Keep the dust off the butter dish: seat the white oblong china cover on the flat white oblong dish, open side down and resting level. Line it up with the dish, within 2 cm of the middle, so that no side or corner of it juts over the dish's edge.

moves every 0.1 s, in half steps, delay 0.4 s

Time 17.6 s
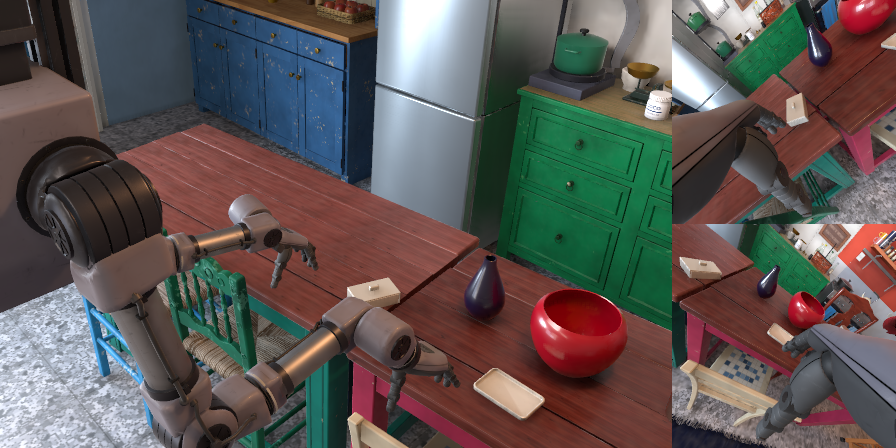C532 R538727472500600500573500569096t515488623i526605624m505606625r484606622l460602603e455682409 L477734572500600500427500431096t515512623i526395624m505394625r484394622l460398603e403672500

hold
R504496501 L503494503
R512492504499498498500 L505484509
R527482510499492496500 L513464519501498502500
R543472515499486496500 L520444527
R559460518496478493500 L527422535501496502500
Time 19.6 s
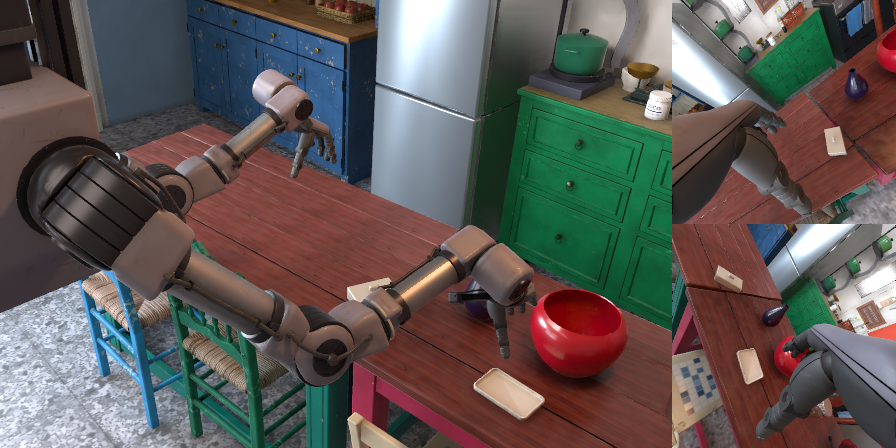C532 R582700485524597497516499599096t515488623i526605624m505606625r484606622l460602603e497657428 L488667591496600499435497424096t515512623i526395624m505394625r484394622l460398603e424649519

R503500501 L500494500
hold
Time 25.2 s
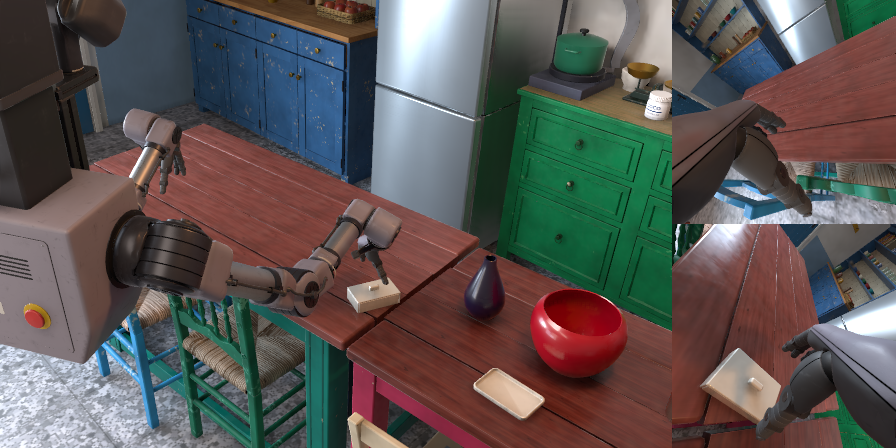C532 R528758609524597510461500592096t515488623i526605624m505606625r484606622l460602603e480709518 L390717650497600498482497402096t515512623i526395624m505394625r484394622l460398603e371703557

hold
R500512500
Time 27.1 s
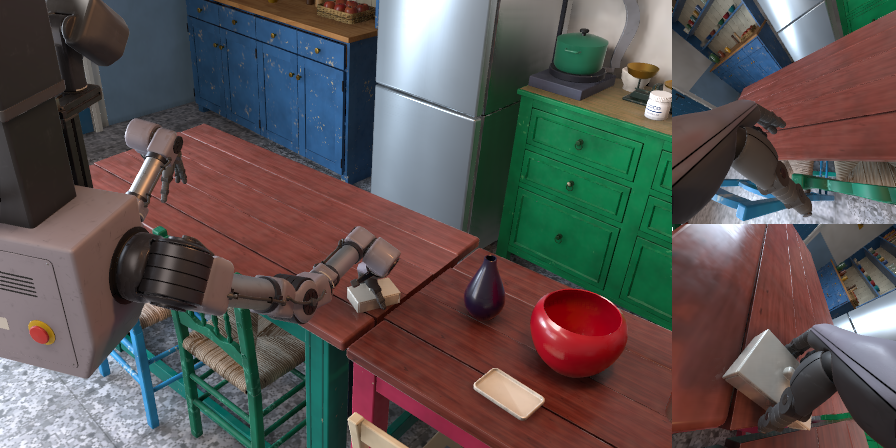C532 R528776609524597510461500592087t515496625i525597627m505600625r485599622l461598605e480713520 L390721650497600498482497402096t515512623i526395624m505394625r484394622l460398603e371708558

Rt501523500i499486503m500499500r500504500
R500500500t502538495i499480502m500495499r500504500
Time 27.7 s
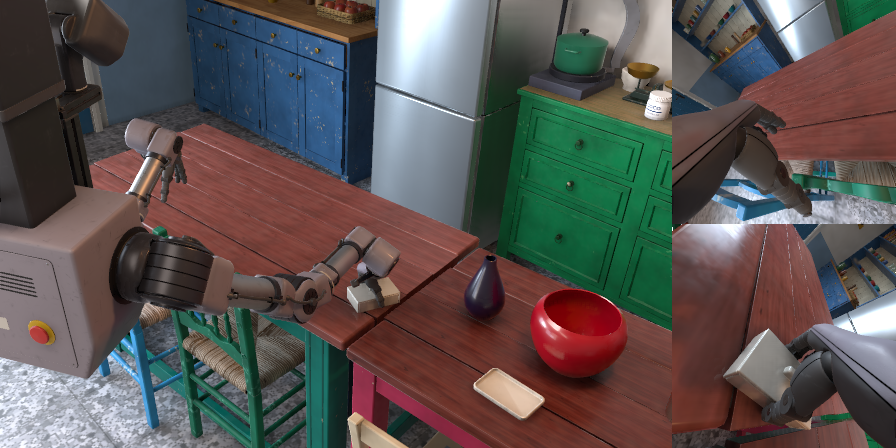C532 R528776609524597510461500592073t515505625i525596627m505590625r485592622l463588609e480713521 L390721650497600498482497402096t515512623i526395624m505394625r484394622l460398603e371708558

Rt505536493i499488500m500488499r500493500
hold
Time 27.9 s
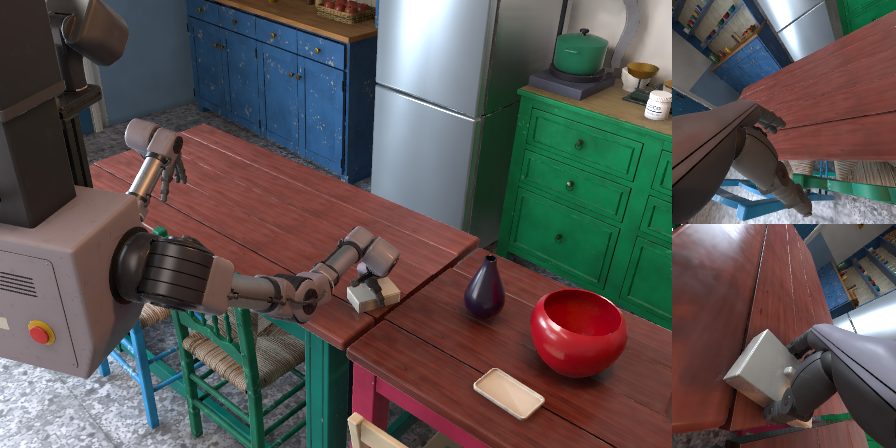C532 R528776609524597510461500592071t513505625i525594628m505589625r485591622l463588609e480713521 L390721650497600498482497402096t515512623i526395624m505394625r484394622l460398603e371708558

R500498500
R500490500t502535493
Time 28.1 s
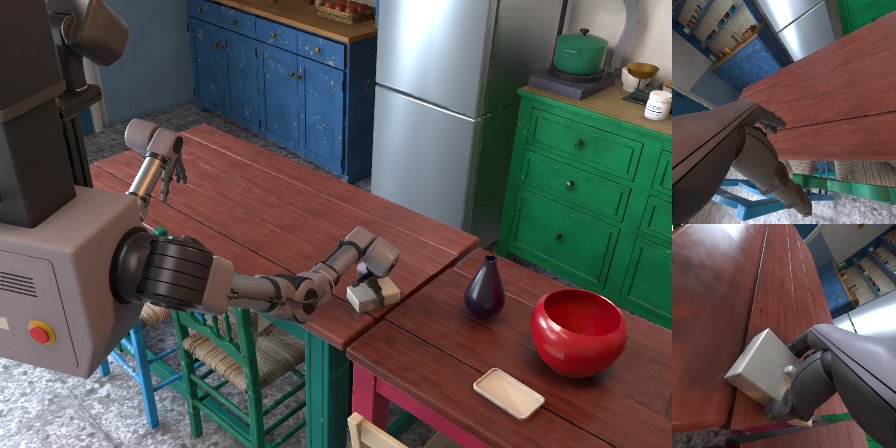C532 R528776609524597510461500592068t514508625i525591627m505592625r485592622l463588609e480713521 L390721650497600498482497402096t515512623i526395624m505394625r484394622l460398603e371708558

R501476497500502500500
R508454493500506500500t500534494
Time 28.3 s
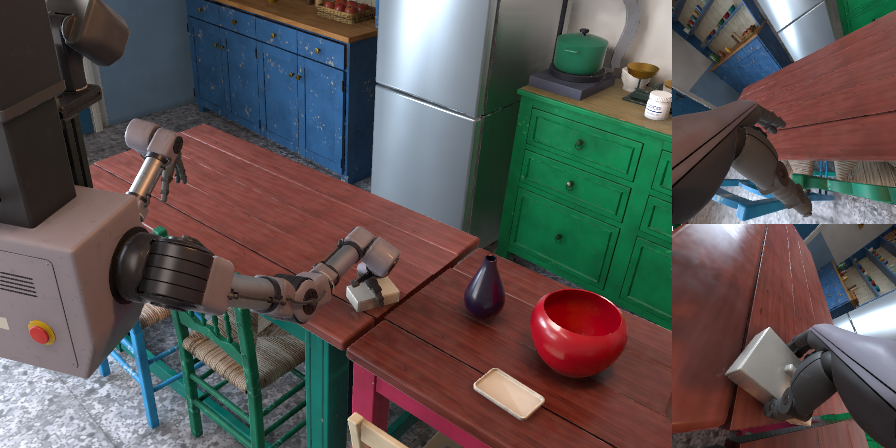C532 R528776609524597510461500592068t516509625i525592627m505592625r485592621l464587610e479713521 L390721650497600498482497402096t515512623i526395624m505394625r484394622l460398603e371708558

R516438484500510500500
R534436463500516500500
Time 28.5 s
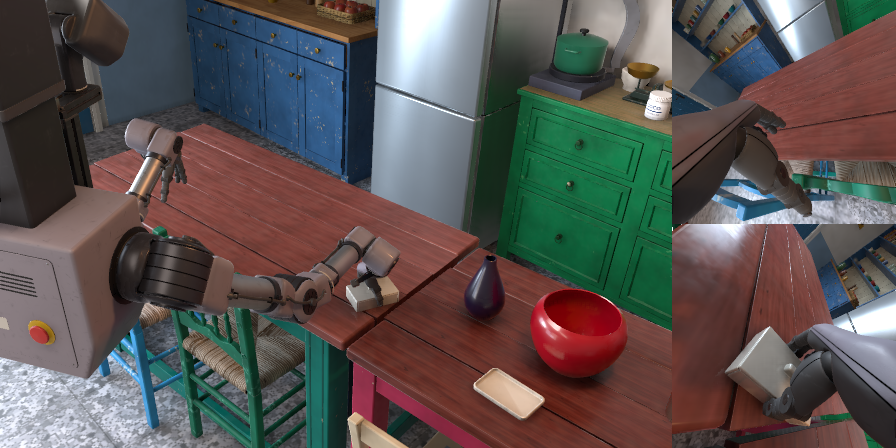C532 R528776609524597510461500592068t517509625i525592627m505592625r485592621l464587610e479714520 L390721650497600498482497402096t515512623i526395624m505394625r484394622l460398603e371708558

R551448440500522500500
R563464425500528500500
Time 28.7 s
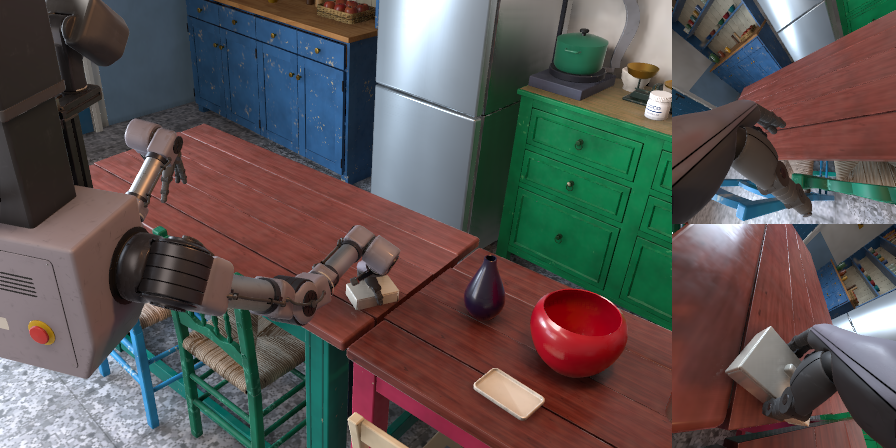C532 R528773608524597510462500593068t517509625i525593627m505592625r485591621l464587610e480715518 L390721650497600498482497402096t515512623i526395624m505394625r484394622l460398603e371708558

R566478422501532502500t502532494i500487501
R566488422501536502500
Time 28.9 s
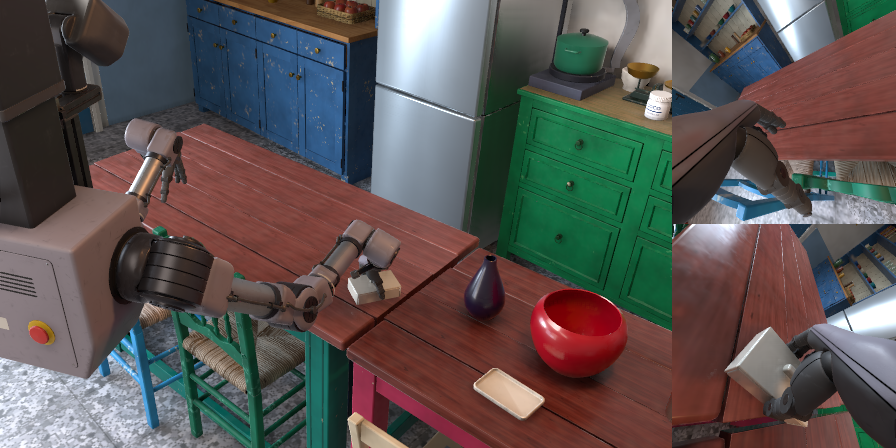C532 R530766606525596509466500594068t515509625i525593626m505592625r485591621l464587610e482718514 L390721650497600498482497402096t515512623i526395624m505394625r484394622l460398603e371708558

R565492425500536500500
R564496427497536499500
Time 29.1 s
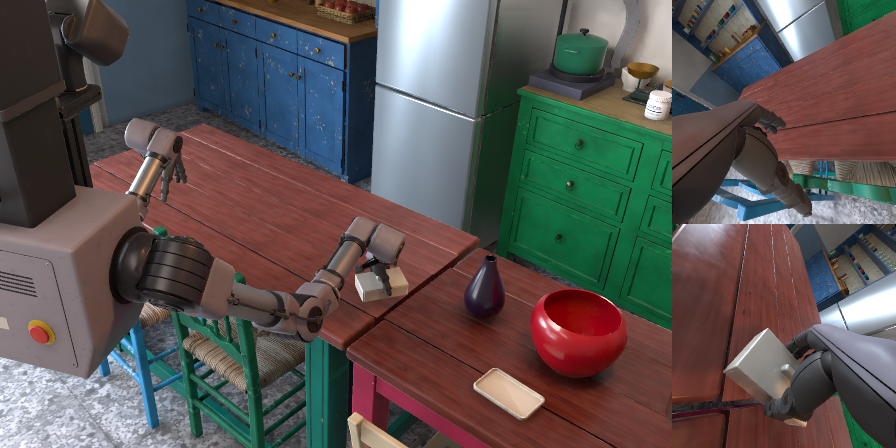C532 R536760598526596507475500597068t515509625i525593626m505592625r485591621l464587610e486720506 L390721650497600497482497402096t515512623i526395624m505394625r484394622l460398603e371708558

R563498430500536500500
R565498429500538500500
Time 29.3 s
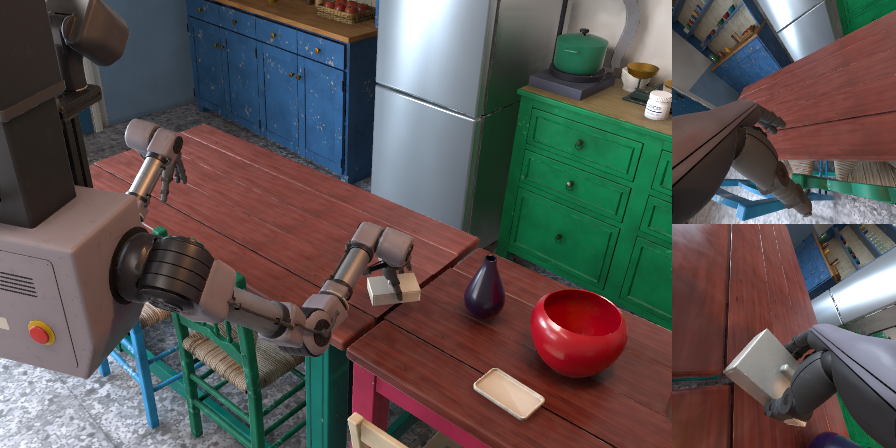C532 R544759590526597504488500599068t515509625i525593627m505592625r485591621l464587610e490722498 L390721650497600497482497402096t515512623i526395624m505394625r484394622l460398603e371708558

R562498428500536500500
R562500428500536500500
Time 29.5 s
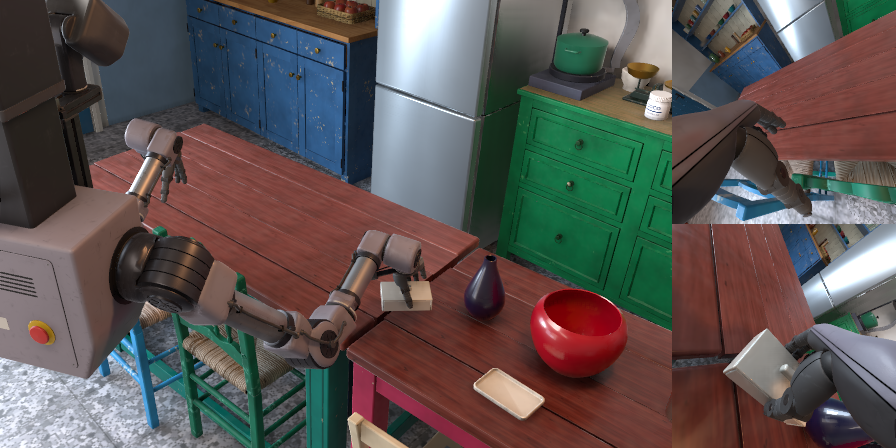C532 R550758581526597500502500600068t515509625i525593627m505592625r485591621l464587610e493722492 L390721650497600497482497402096t515512623i526395624m505394625r484394622l460398603e371708558

R562500428499536498500
R564502427499538498500
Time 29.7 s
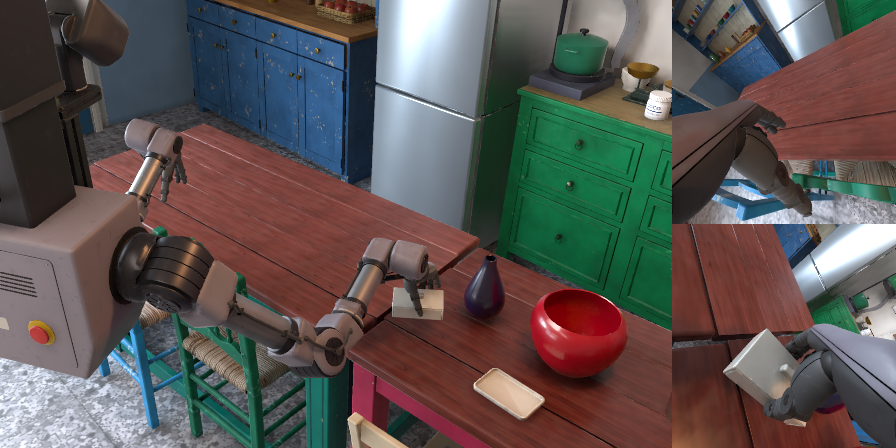C532 R557758574525597496515500599068t515509625i525593627m505592625r485591621l464587610e496721486 L390721650497600498482497402096t515512623i526395624m505394625r484394622l460398603e371708558

R565502425500538500500
R568506422500536500500
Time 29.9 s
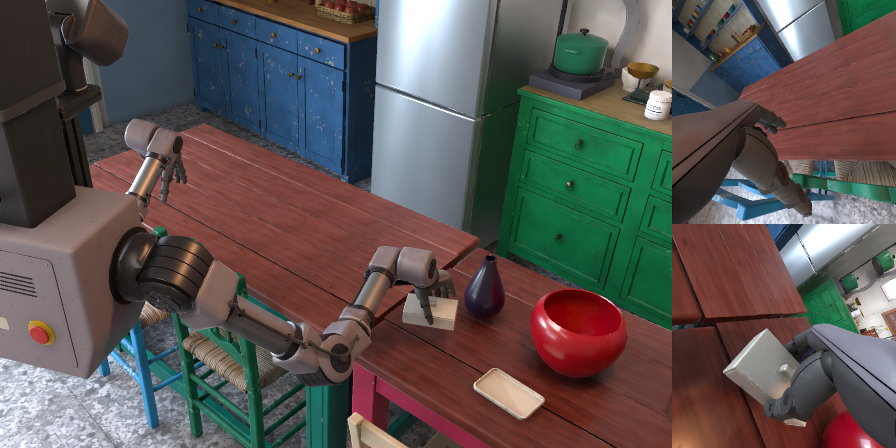C532 R564758566525597493529500596068t515509625i525593627m505592625r485591621l464587610e499720480 L390721650497600498482497402096t515512623i526395624m505394625r484394622l460398603e371708558

R569506424499532498500
R568510422500530500500
